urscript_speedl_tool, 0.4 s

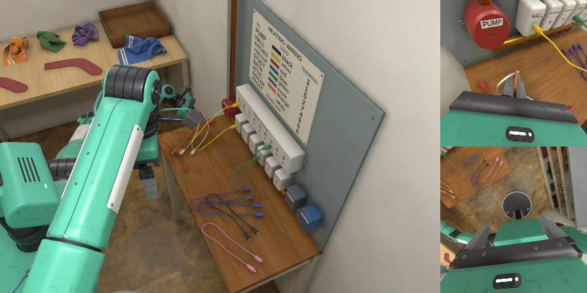R -142 577 456, 0 100 0, 16 0 -99, 110. L -87 1185 1246, 80 58 -17, -21 0 -98, 3. Base. Camera 2110, 0 74 67, 100 1 0

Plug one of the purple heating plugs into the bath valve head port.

speedl(in_tool([0.000, 0.000, 0.000, 0.00, 0.00, 0.00]), a=5) # right
rq_move(0) # right
speedl(in_tool([-0.052, -0.054, 0.119, 0.18, -0.30, -0.15]), a=5) # left
rq_move(255) # left
set_base([0.000, 0.000, 0.000])
